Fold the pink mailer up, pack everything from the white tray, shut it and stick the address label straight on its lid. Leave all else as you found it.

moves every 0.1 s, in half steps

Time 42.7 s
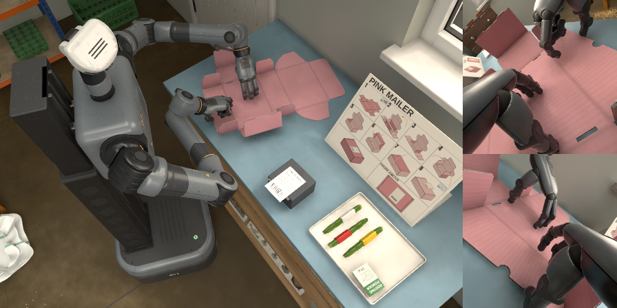C559 R470816485516598507590483540042t517505617i527584617m506544575r487540567e473777387 L492817519501600501472500596084t516502623i528405624m506397624r483405621e400765548

R510472505502500496500t500507498 Lm500504502
R517464506503500494500 Lm500506502
R524460508503500492500t500507498 Lm500507502
R522460509503500494500t500500499 Lm500508502
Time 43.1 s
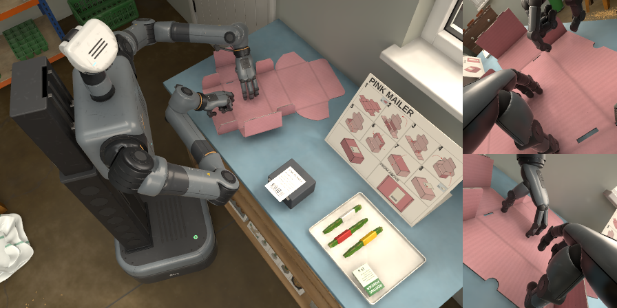C559 R472809486520598509589478540036t517512615i527584617m506544575r487540567e474776388 L492817519501600500472500596083t516502623i528405624m506399624r483405621e401765548

R518464508502500496500t500497500e513484505 Lm500509502
R490486498498498504500t500497501e504494504 Lm500510502
R459512489494500511500t500498501e490512504 Lm500511501
R452538487495500510500e482520501
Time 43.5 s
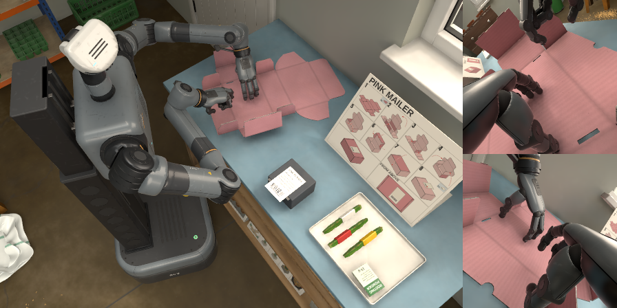C559 R470806485517598508590481540039t517509615i527584617m506544575r487540567e475775389 L492817518501600500473500596083t516502623i528405624m506400624r483405621e401765548

R465552492 Lm500512501
R490550498 L493518507m500513502
R510538505500500500500 Lm500514502
R525512509502500496500
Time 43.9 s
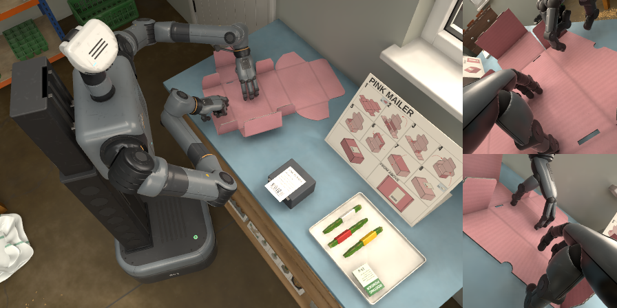C559 R466814484516598507590482540039t517509616i527584617m506544575r487540567e472778388 L492817518501600500472500596083t516502623i528405624m506400624r483405621e401765548

R532484511502500493500 Lm500515501
R532464511503500494500 Lm500516501
R529456511502500496500e518480505 Lm500517501
R532458511502500496500e520478506 Lm500516501
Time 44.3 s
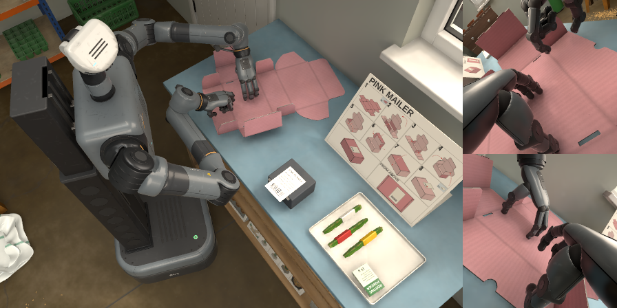C559 R473809486520598509589478540039t517509616i527584617m506544575r487540567e475775388 L492817518501600500472500596082t516502623i528405624m506402624r483405621e400765548

R539462512502500496500e517480503 Lm500517501
R543472514500500500500e514482500
R545480513
R529492508499500501500
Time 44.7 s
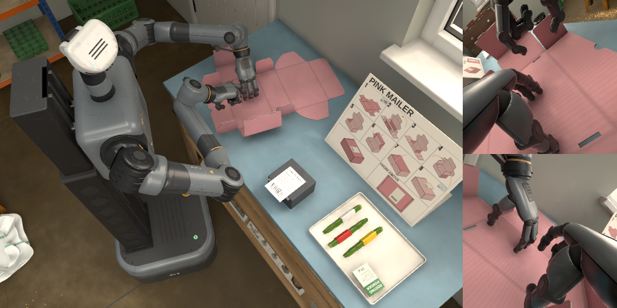C559 R482802489521597510589477540039t517509616i527584617m506544575r487540567e478771389 L492817518501600500473500596079t516502623i528405624m506407624r483405621e400765548

R511498506 Lm500512501
R501500504 L494520508
Lm500511501
hold
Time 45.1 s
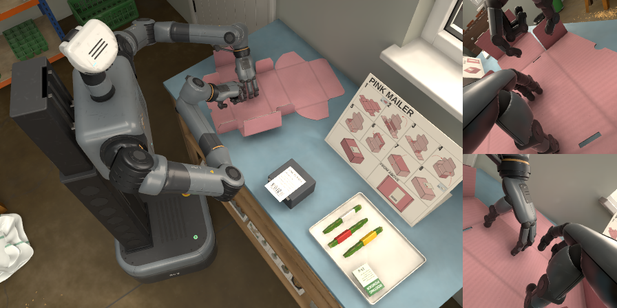C559 R483801489521597509589477540039t517509616i527584617m506544575r487540567e478771389 L492817518501600501473500596079t516502623i528405624m506407624r483405621e400765548

Lm500510501
hold
R500502503 Lm500509501
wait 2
Lm500508501
hold
R486494497498500504500
R459480489497498508500 Lm500507501
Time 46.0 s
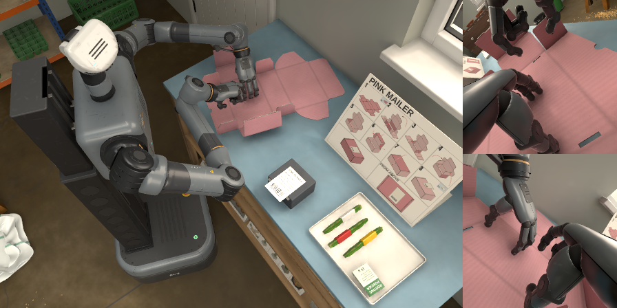C559 R482801489520598509589478540039t517509616i527584617m506544575r487540567e478771389 L492817518501600500473500596079t516502623i528405624m506407624r483405621e400765548

R440488483497496508500
R433516481e487516501
R445546486497500503500e486518500 Lm500507502
R468568492e483520494 Lm500506502
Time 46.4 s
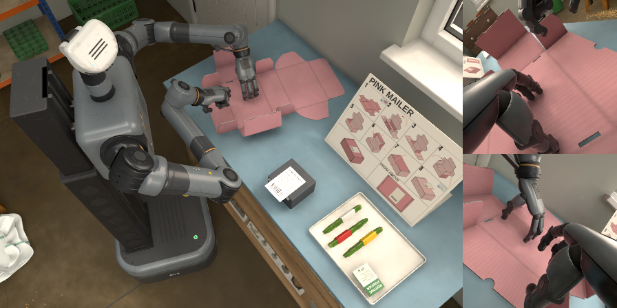C559 R469802485516598508589482542039t517509616i527584617m506544575r487540567e475775389 L492817518501600501473500596080t516502623i528405624m506406624r483405621e400765548

R486562497e487516493
R497530500 L496520507
R501508501 Lm500506502
hold
L497520506
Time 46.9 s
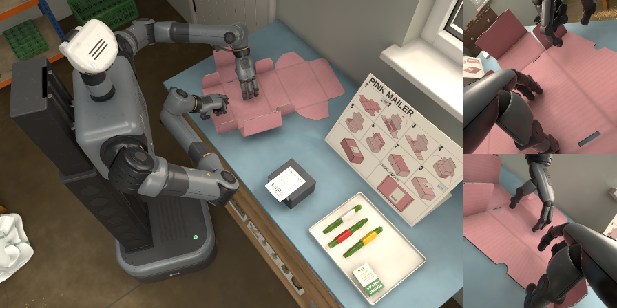C559 R466811484516598508589483542039t517509616i527584617m506544575r487540567e474777388 L492817518501600501473500596080t516502623i528405624m506406624r483405621e400765548

R504512502
R507532502
R506540503 Lm500505501
R503532503
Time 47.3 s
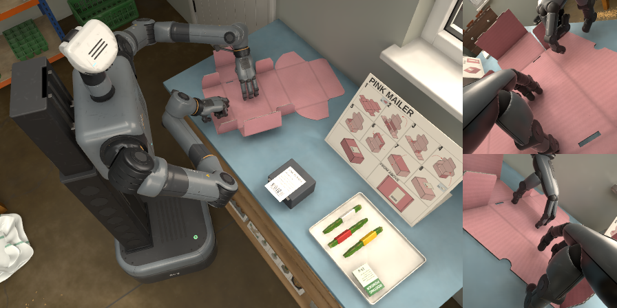C559 R467817484516599507589483542039t517509616i527584617m506544575r487540567e473778387 L492817518501600500473500596080t516502623i528405624m506406625r483405621e401765548

R507518504
R517508506 Lm500504502
R527508508
R532508511 L496520507
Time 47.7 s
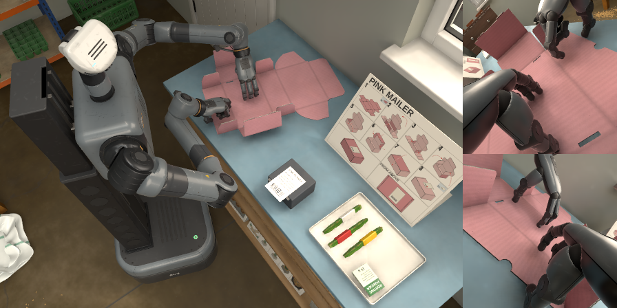C559 R469818485515599508589483542040t517508615i527584617m506544575r487540567e473778387 L492817518501600501473500596080t516502623i528405624m506406624r483405621e401765548

R529506508e508488500 Lm500503502
R524502505t500504500
R518496505t500506499
R514490503500500494500t500508499
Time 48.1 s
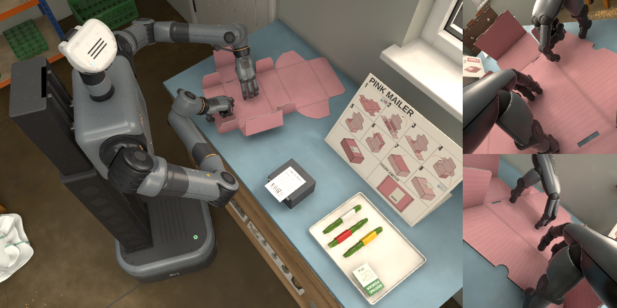C559 R471817486514599507589484542044t517504617i527584617m506544575r487540567e474776387 L492817519502600501472499596079t516502623i528405624m506407625r483405621e400765548

R513484502502500493500t500508498 L496520501
R513478502t499509498 Lm500501501
R517470503503502494500 Lm500500501
R515466505503500494500t500502499 L494520503m500498501
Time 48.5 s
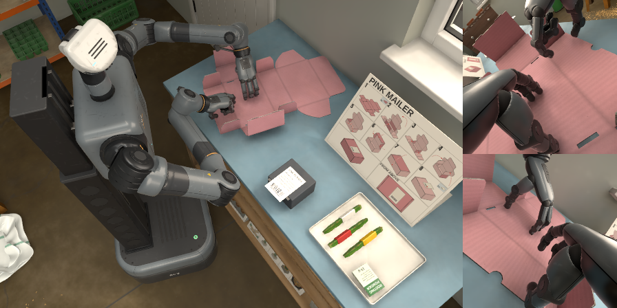C559 R473812486518598508589480542036t517512615i527584617m506544575r487540567e475775387 L492817519501600501472499596078t516502623i528405624m506408624r483405621e401765548

R517464506503500494500t500497500
R522462509503500494500t500496501e515482505 Lm500497502
R503474503500500500500 L494520503m500497502
R466496491494500508500 Lm500496502
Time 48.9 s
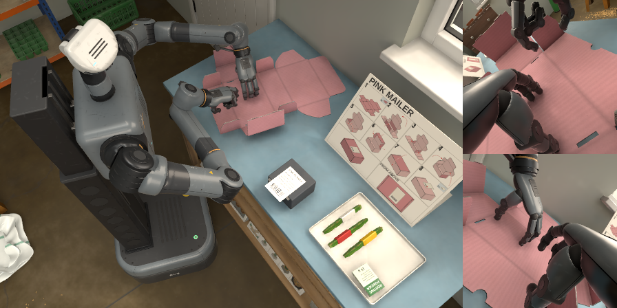C559 R476805487521597510588477541039t517509616i527584617m506544575r487540567e477772388 L492817519501600501472499596079t516502623i528405624m506408624r483405621e401765548

R448520486494500511500
R456544489 Lm500496502
R479552492e490512495 Lm500496502
R503546500 Lm500495502
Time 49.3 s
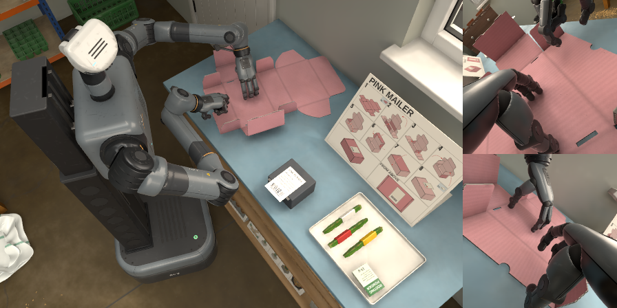C559 R467812484516598507589482542039t517508616i527584617m506544575r487540567e474776388 L492817519501600501472499596079t516502623i528405624m506407624r483405621e400765548

R520526506501500499500
R531498509502500496500
R534472509503500494500 Lm500494502
R532460508503500494500
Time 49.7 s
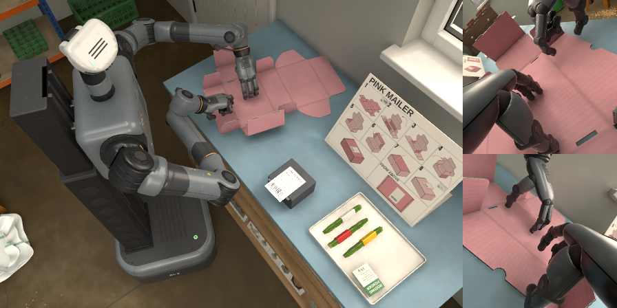C559 R471814485518598508589480542039t517508616i527584617m506544575r487540567e475775387 L492817519501600501472499596079t516502623i528405624m506406624r483405621e400765548

R534456509502500496500
R536458512502500496500e518478505 Lm500494502
R541466514e518476505 L496520498m500493502
R546476514500500500500
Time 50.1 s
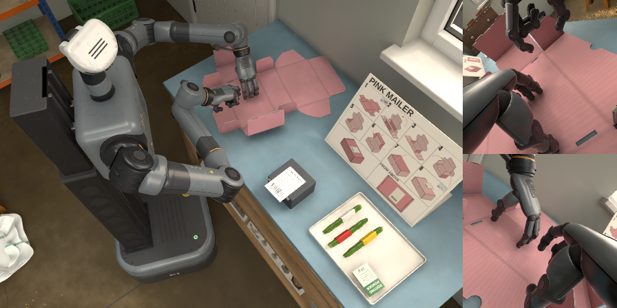C559 R480803488522597510588476541039t517508616i527584617m506544575r487540567e479771388 L492817519501600501472499596080t516502623i528405624m506406625r483405621e400765548

R538486511500500503500
R520494506500500503500 Lm500492502
hold
hold
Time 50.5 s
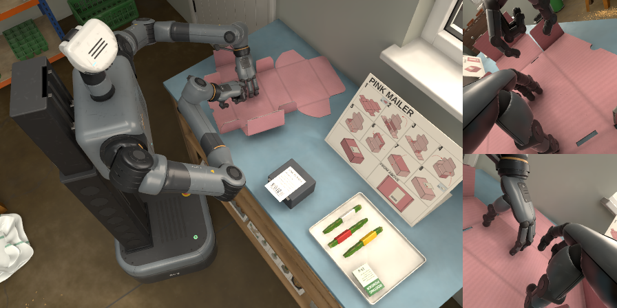C559 R484801489520597510588477541039t517508616i527584617m506544575r487540567e480769388 L492816519501600501472499596079t516502623i528405624m506406625r483405621e400765548

R473494492497496506500 L496522498m500491501
R445490483495494510500 L496524498
R438510478e490514498 L496526498
R444536481e487516498 L496528498m500490501
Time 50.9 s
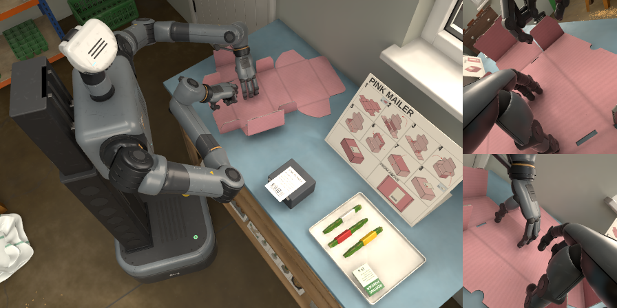C559 R474801486516598509588482544039t517508616i527584617m506544575r487540567e478771387 L492817519502600501472500596080t516502623i528405624m506406625r483405621e400765548

R461558488499500501500 L496530498
R478568494 L496532498
R494560497
R504544502 L496534498
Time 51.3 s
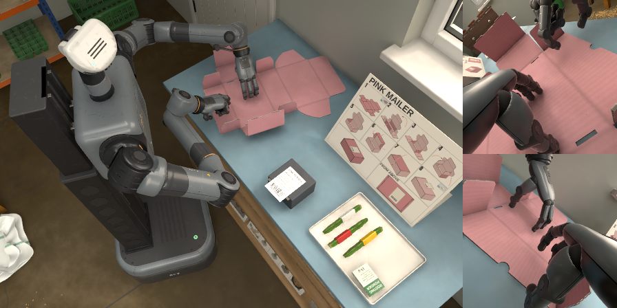C559 R468813484516598508588482544039t517508616i527584617m506544575r487540567e475776386 L492817519502600500472500596080t516502623i528405624m506406624r483405621e400765548

R508532503 Lm500489501
R510522505 Lt501499501m500489502
R517512506e507494499
R524508508 Lm500488502
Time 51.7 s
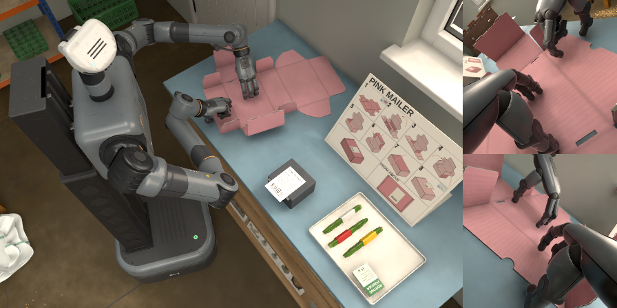C559 R469818485516598508588482544040t516508615i527584617m506544575r487540567e474776386 L492817519502600500472500596080t516502623i528405624m506406624r483405621e400765548

R529506508
R528506506t501501500
R524504505 Lm500487502
R520504503t500506499
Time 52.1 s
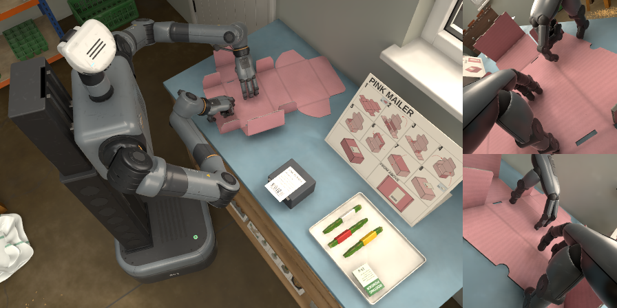C559 R472817486515599508588483545044t518503616i527584617m506544575r487540567e475775386 L492817519503600501472500596079t516501624i528405624m506406624r483405621e400765548

R518504505t499507499
Rt499509498 Lm500487502
R517504503t499510498
Lm500486501
Rt499511497 Lt501500499
R518500505t500511497 Lm500486501
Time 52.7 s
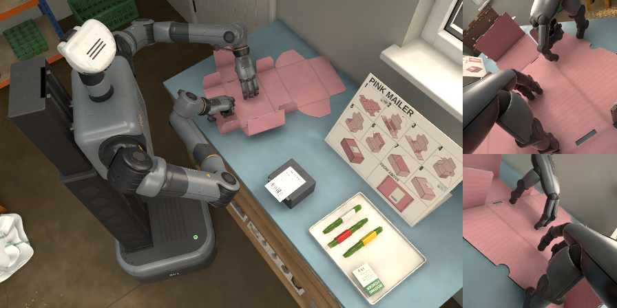C559 R472817486515599508588483545043t517504617i527584617m506544575r487540567e475775386 L492817519503600501472500596079t517501624i528405624m506405624r483405621e400766548

R517496503t500512496
R515490505502500496500t500512496
R517484506
R518478508503500494500t501512495 L492534497
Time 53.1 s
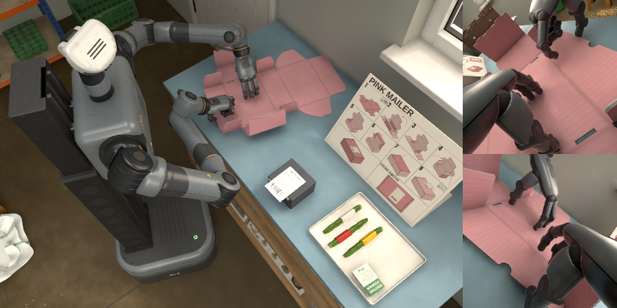C559 R472816485515598508588483545041t516507616i527584617m506544575r487540567e476775386 L493817520503600500471500596080t517501623i528405624m506405624r483405621e400766548

R521472508 Lt499500500
R525466509503502494500e513484505
R532464511504502493500t502512495
R536464512503502492500
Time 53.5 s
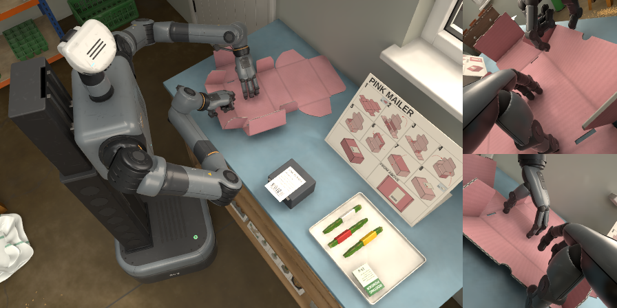C559 R473808486518598510587479545040t515508615i527584617m506544575r487540567e477773386 L493817520503600501471500596080t517501623i528405624m506405624r483405621e400765548

R541468514503502492500t503511496
R534484512t504510496
Rt505508498
Rt504505500
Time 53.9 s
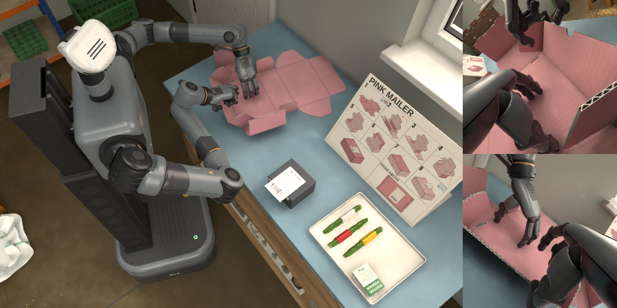C559 R477802487521597511587477544032t517515612i527584617m506544575r487540567e479771387 L493817520503600500471501596080t517501623i528405624m506405624r483405621e400765548

Rt503501502
Rt499493503
R504500499t498492503 L493534496t500501501
R492506494498498504500t498493502
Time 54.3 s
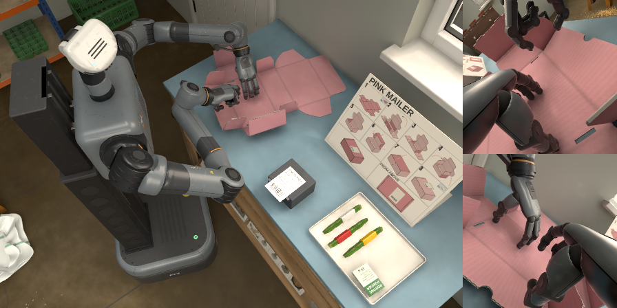C559 R478803488522597511587475544035t518512614i527584617m506544575r487540567e479771387 L493817520503600500471500596080t517501623i528405624m506404624r483405621e400765548

R468516484494498511500
R457530480494498511500e490514493
R462542486e489514494
R482550492e490514495
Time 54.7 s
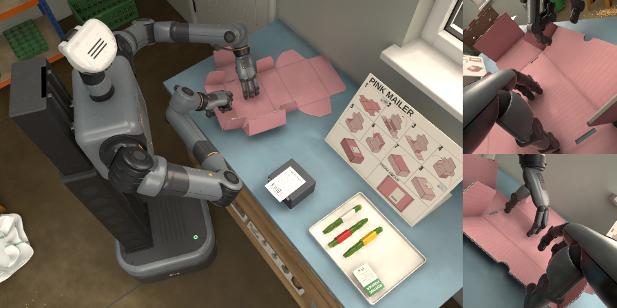C559 R470809484516598508587482546039t517509615i527584617m506544575r487540567e477774385 L493817520503600501472500596079t517501624i528405624m506405624r483405621e400765548

R504548502499500501500e493510496
R524528508500500500500e500500497
R534498512503500497500
R535474514503500494500 Lt499501499
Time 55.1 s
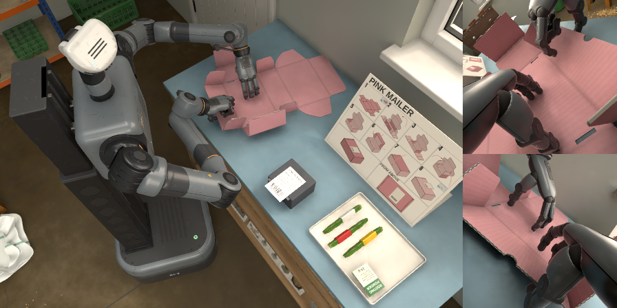C559 R473814485517598509587480545039t517508615i527584617m506544575r487540567e476774385 L493817520503600501472500596079t517501624i528405624m506405624r483405621e400765548

R534460512503500494500
R534456512 Lt499502499
R539460512502500496500
R545466515e517476506
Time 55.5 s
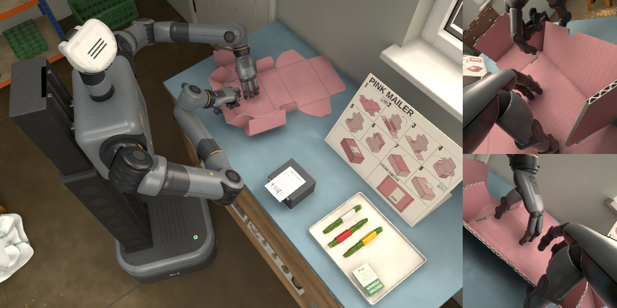C559 R480805488521597511586476545041t517506616i527584617m506544575r487540567e479771386 L493817520503600500471501596081t516502623i528405624m506404624r483405621e400765548

R549474517500500503500t500503500e515476505
R542484512
Rt499504500
R510500502t499504499 Lt501500500
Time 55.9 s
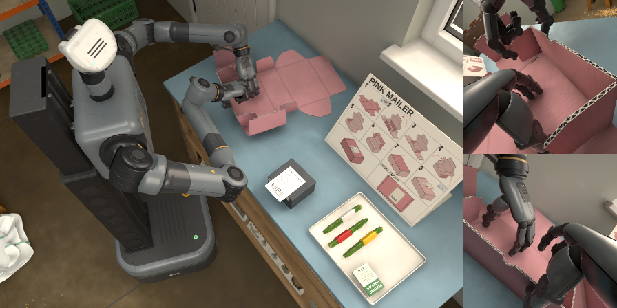C559 R487802490520597511586477545040t518507616i527584617m506544575r487540567e481767386 L493817520503600500471501596081t516502623i528405624m506404624r483405621e400765548

R506502503
hold
Lt500499500
Rt499501501i500501502
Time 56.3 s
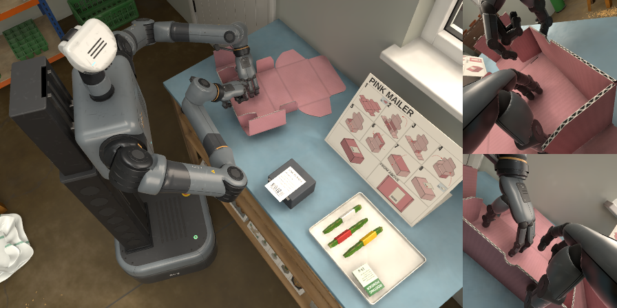C559 R487802490520597511586477545039t517509616i527584617m506544575r487540567e481767386 L493817520503600500472501596081t517502623i528405624m506404624r483405621e400765548

R511510503496500507500t499497507i500504508 Lm500488501
R520520509490500518500t500492508i501509508 Lt500499501
R521532510488500522500t501496506 Lm500488502
R518540508489500524500t501501503i500504501 Lt501499501
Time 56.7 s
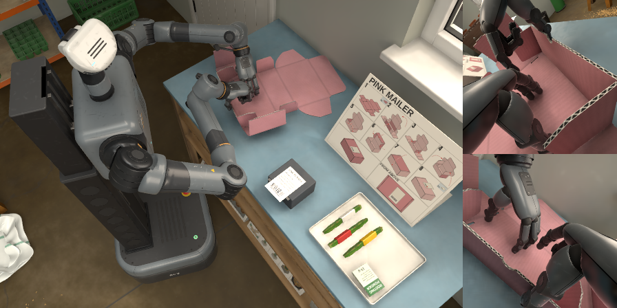C559 R489806491508600504588491546054t517498623i528593625m506544575r487540567e481767388 L493817520503600500471500596081t516502624i528405624m506405625r483405621e400765548

R515544505490502521500t501506501i500501500
R515544505490500518500 Lt501499500
R514542503491500517500 Lt500501500m500489501
R511540503492500518500e500500508 Lt500497500i500502500m500498500
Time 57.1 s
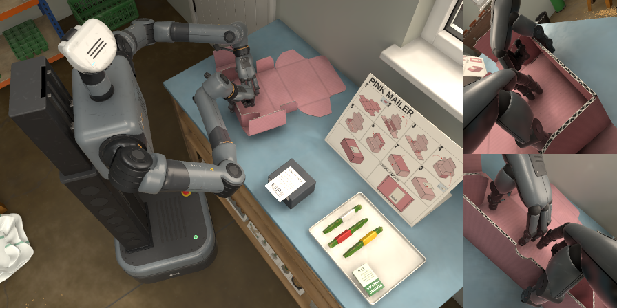C559 R490813492496600498589504546050t517502623i528593625m506544575r487540567e480768391 L493817520503600500472501596080t517502624i528405624m506405625r483405621e400765548

R500532497491500517500 Lt500493501i500505501m500502500
R490516490491500517500t500502501 L492534497t500491501m500502500
R489516491493500513500i500501500 Lt500492501i500503501
R494514497 Lt500495501i500501501
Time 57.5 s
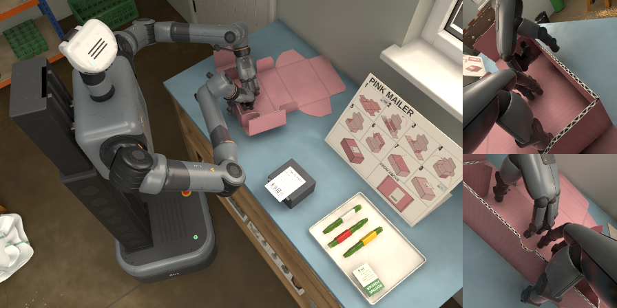C559 R488815490486599493588515545051t518502624i528595625m506544575r487540567e480769391 L493817519502600501472500596078t516501624i528407625m506406624r483405621e401765548

R499516499t499500500 Lt500497500m500500501
Rt500499500 Lt501498500i500499500
R501516501497500506500t499498500i500497501 Li500500499
hold
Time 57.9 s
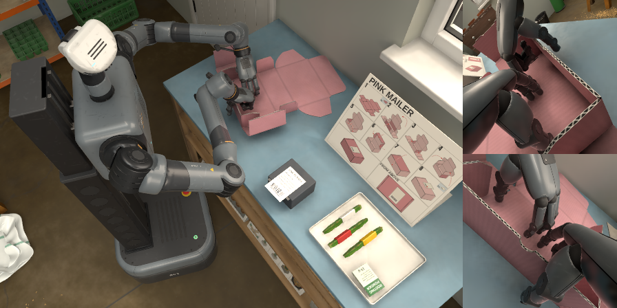C559 R488815490486599493588515545053t517500624i528595625m506544575r487540567e479769391 L493817519502600501472500596077t516501624i528407625m506406624r483405621e401765548

Rt499499500 Li500502500m500501501r501508500
L496508507505498506500t501488501i499508501m500504501r501509500
Rt499500500i499497500 L505472517505492506500t501475500i499515501m500507501
Rt499500500 L514448541500492503500t502466497i498520499m500512500
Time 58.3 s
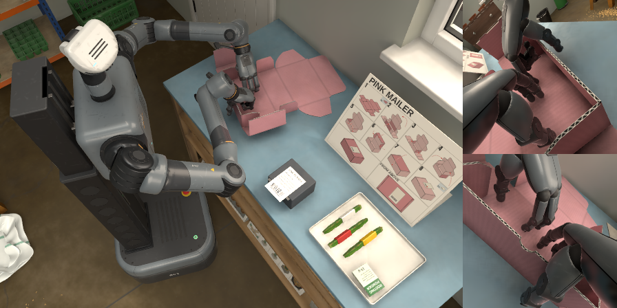C559 R488815490487599494588515545054t517499624i528594625m506544575r487540567e479769391 L493813522500600502468498595054t517485624i527418625m506411625r484413621e401764549

L515442563491496503500t502471495i499518498m500512499r500504500
R497516497 L509464574486498511500t499504499i500501499m500503500r500505500
L505484575485500519500t499509502i500501501m500502501r501506500
R499516499i500497501 L517498556488500519500t498509502i500501501m500506501r501509500
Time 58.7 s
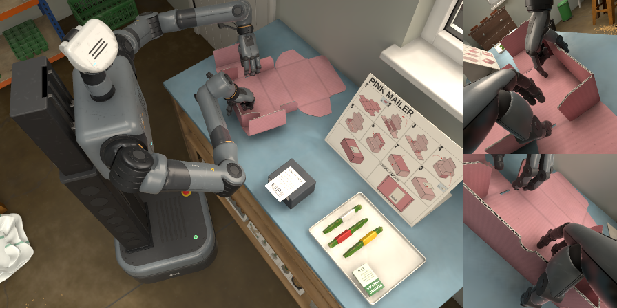C559 R488815490487599494588515545054t516498624i528594625m506544575r487540567e479769391 L494805537491599491466505594039t517478623i526426625m506418625r484419621e406760550

L537502531493500515500m500512500r501512500
L550504518495500513500t500493499i500504499m500502499r501509500
L553506516498500510500t500501500i500501500m500501500r500502500
L548506515500500508500t500501500m500503500r500502500
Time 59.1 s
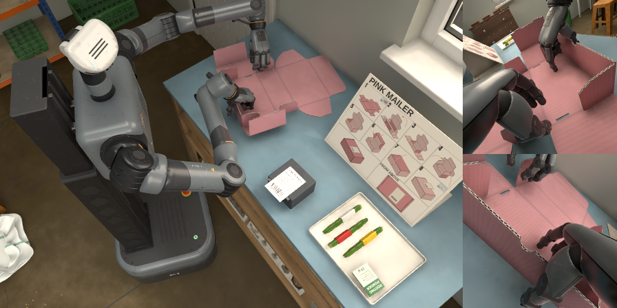C559 R488815490487599494588515545054t516498624i528594625m506544575r487540567e479769391 L504806541482598487466506594031t517475623i526431624m506424624r485428621e423758545

Ri500497500 L527504511500500506500t501493498i500505499m500505499
Lt500501500i500499500m500501500r500501500
Rt501500500 L500504503t500501500i500499500m500501500r500501500
Lm500502501
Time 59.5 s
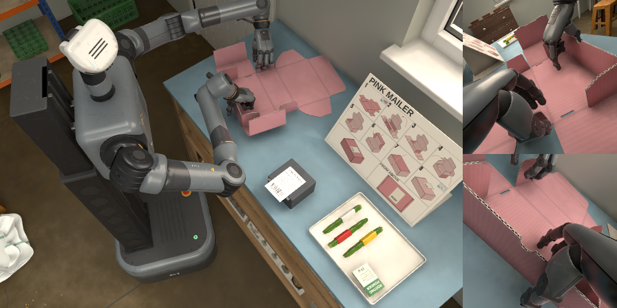C559 R488815490487599494588515545055t517498624i528594625m506544575r487540567e479769391 L506806542480597487466505594029t517475623i526431624m506428624r485429621e428757543

hold
R501502501500500500500t500501500
hold
Ri500500501
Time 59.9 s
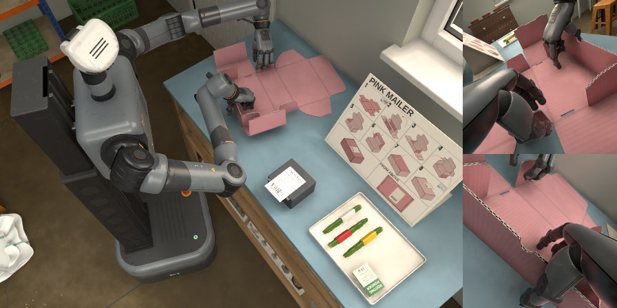C559 R488815491487599494588514545054t517498623i528592625m506544575r487540567e479769391 L506806542480597487466505594029t517476623i526430624m506430625r485430621e428757543

Ri500502500
Rt499502501
L503500500
R497508497496500504500 L515502505498500504500
R496514493496500507500t500502500i500501500 L527504508498500507500
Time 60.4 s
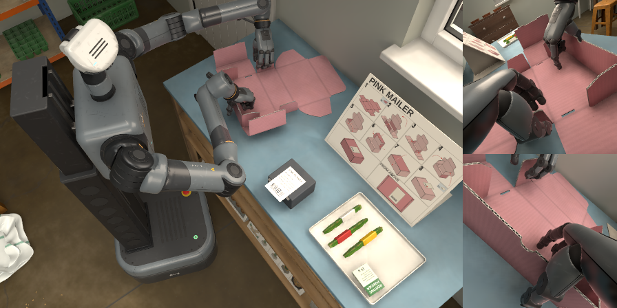C559 R488815490487599493588515545054t516498624i528594625m506544575r487540567e479769391 L507806542479597487466505594029t517476623i526430624m506430625r485430621e431756542

R497516494496500507500t501500500i500499500 L522502506
Rt501503501i500494501m500500499r500500499
Rt500507501i499489501m500500497r500500497
Rt500508501
